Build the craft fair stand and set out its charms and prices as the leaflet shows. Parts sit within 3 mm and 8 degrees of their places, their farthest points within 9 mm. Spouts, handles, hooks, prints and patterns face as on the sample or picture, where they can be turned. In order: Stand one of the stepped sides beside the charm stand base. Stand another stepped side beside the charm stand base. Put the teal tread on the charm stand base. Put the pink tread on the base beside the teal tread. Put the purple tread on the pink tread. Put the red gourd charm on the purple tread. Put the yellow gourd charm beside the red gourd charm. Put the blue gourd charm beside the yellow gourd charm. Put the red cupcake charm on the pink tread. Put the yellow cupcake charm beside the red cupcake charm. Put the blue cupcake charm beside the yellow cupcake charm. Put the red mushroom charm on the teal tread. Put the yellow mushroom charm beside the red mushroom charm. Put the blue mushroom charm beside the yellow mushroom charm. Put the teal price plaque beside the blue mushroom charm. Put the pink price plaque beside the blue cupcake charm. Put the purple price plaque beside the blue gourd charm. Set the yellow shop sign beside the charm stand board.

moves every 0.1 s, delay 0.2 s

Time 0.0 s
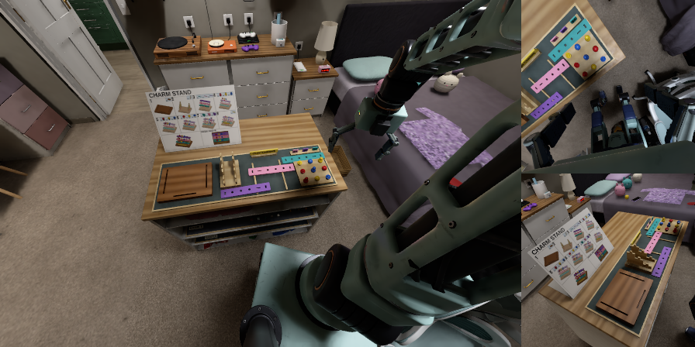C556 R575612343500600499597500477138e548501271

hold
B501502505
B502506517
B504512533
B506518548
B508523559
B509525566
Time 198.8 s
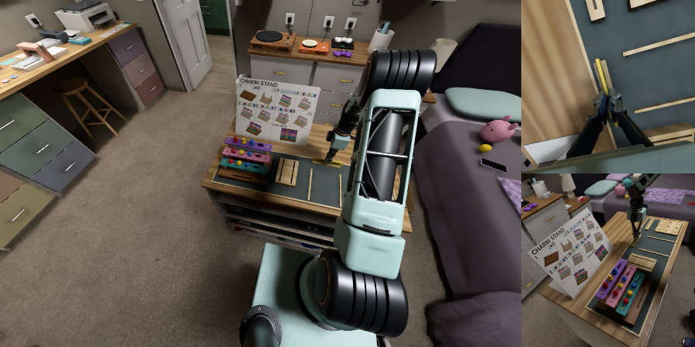C556 R583671384500600499476499403005e556541326

R500492500
R498483500
R497473499
R489466498
R475466495
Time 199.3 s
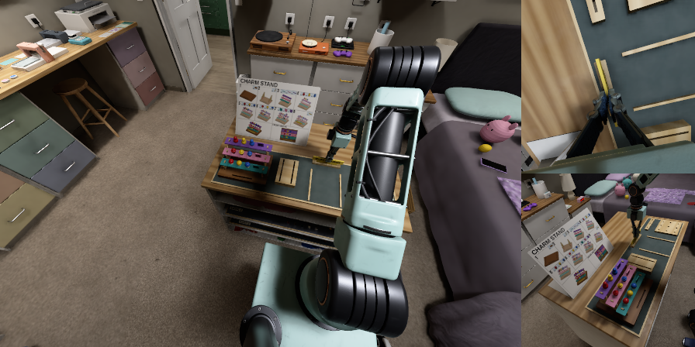C556 R583667384500600499476499403005e555539324

R463470492
R456476491
R453482490
R450486489
R450489489
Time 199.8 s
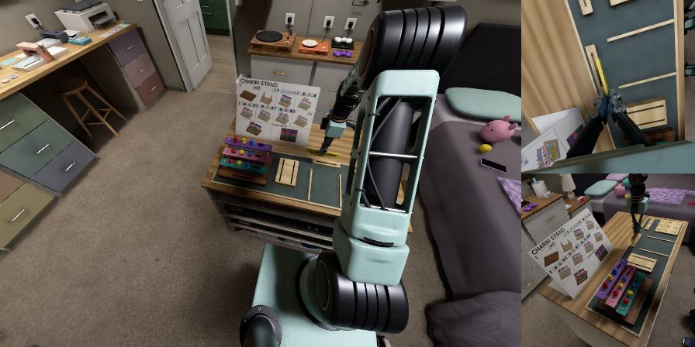C556 R566649381500600500476500403005e542524314

R450491490
R450493490
R449495489
R448497489
R449499490
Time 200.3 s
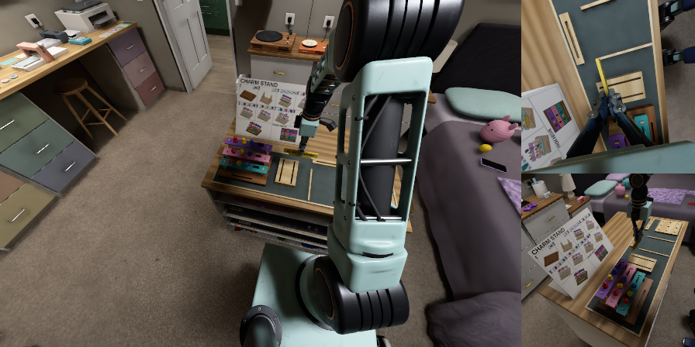C556 R538644375501600500476500403005e529518306

R449501490
R449503489
R449505489
R449507489
R450510490
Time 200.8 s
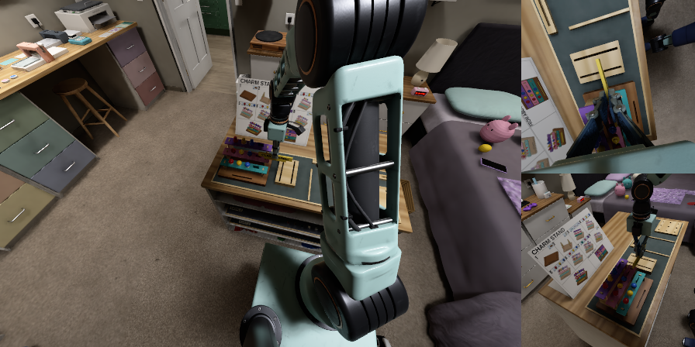C556 R509644369501600499476500403005e516518303

R451513490
R454518491
R460525491e480515507
R471529493
R484529497
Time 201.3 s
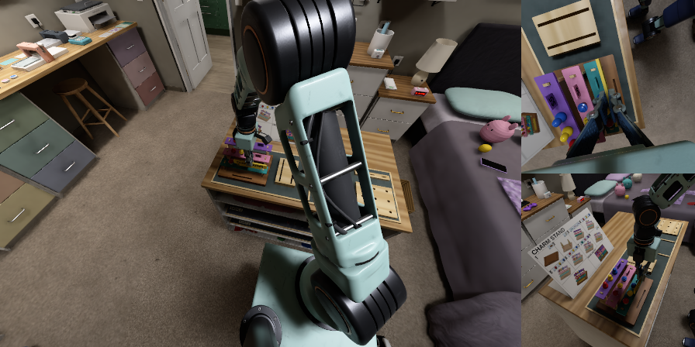C556 R483652364501600499476499403005e503524304

R494524499
R499516500
R500508500
R500503500
hold
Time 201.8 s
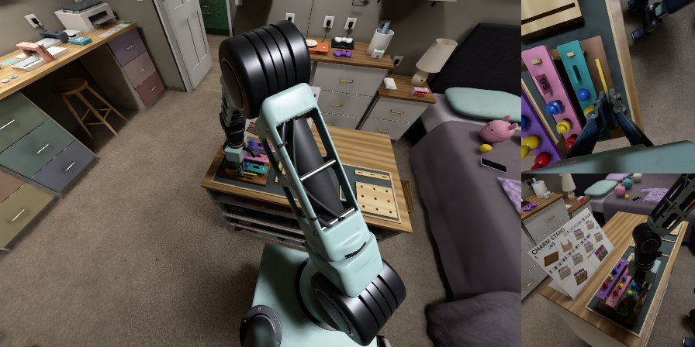C556 R477664362501600499476500403005e499529307

hold
hold
R501501500
R500503500
R500504500
R500505500
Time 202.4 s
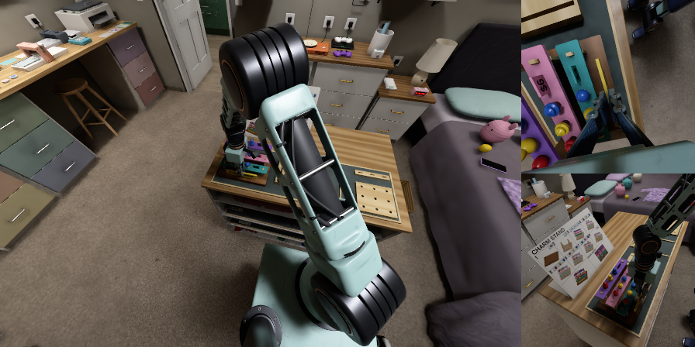C556 R477665363501600499476500403005e499530308

R500505500
R500506500
R500506500
R500506500
hold
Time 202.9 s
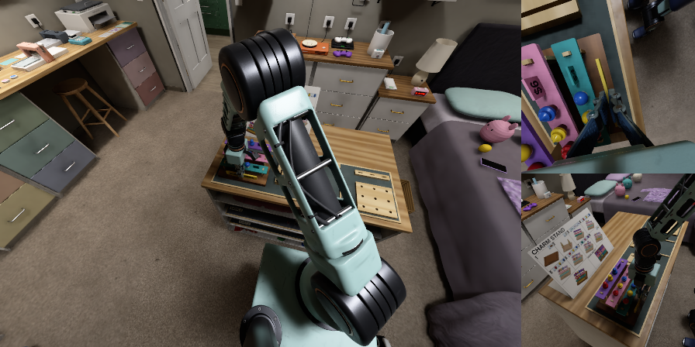C556 R477668362501600499476500403005e499532309

hold
R500501500500500500510
R500501500500500500504
hold
hold
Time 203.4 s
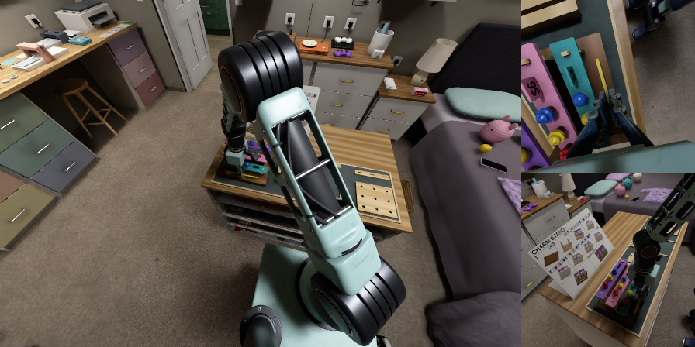C556 R477669362501600499476500403010e498533310

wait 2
R500494500
R500486500
R499476499
R498468497500500500540
R495462492499500500540
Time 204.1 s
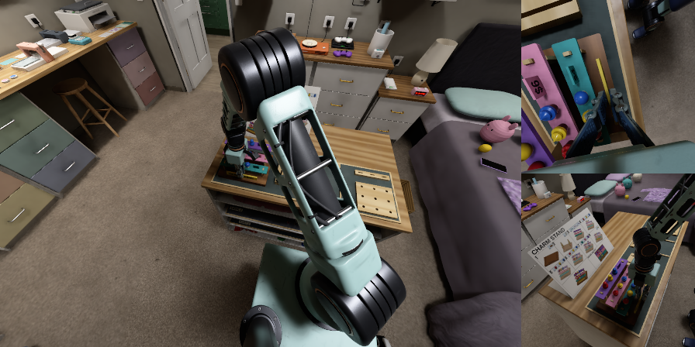C556 R477665362501600499476500403010e499529307

R491458487499500500540
R488458483500500500540
R487461482500500500529
R489471484
R491481488
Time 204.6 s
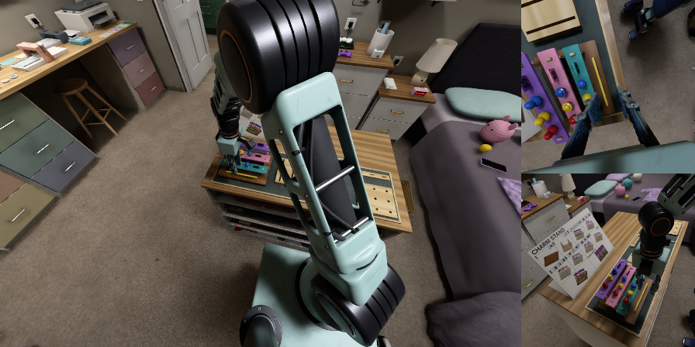C556 R472643356500600500476500403053e503517294

R495491494
hold
hold
hold
hold
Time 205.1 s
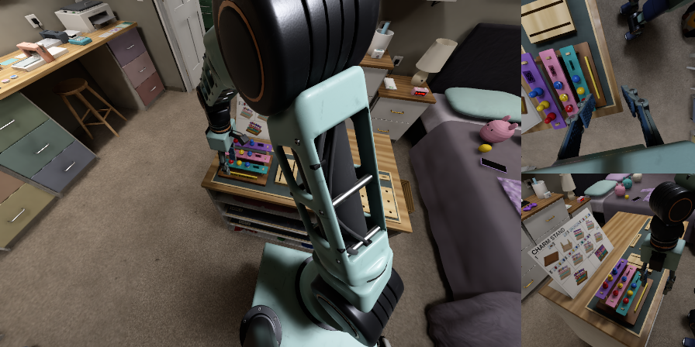C556 R469636352500600499476500403061e504514290

hold
hold
hold
hold
hold
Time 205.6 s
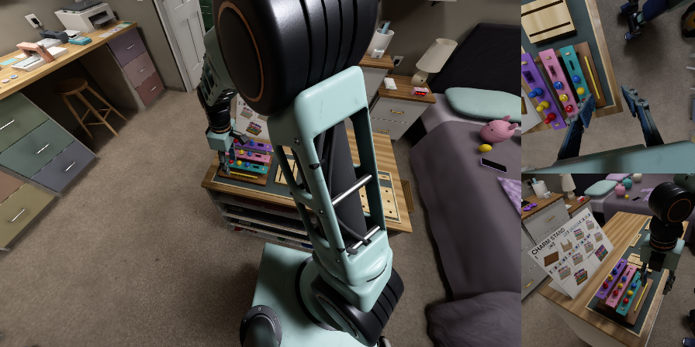C556 R469636352500600499476499403061e504514290

hold
hold
hold
hold
hold
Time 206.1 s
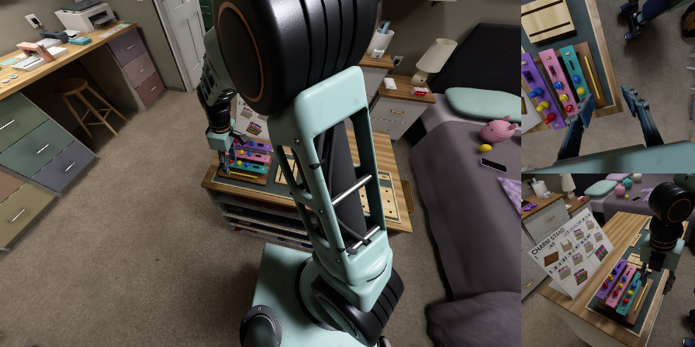C556 R469636352500600499476499403061e504514290

done
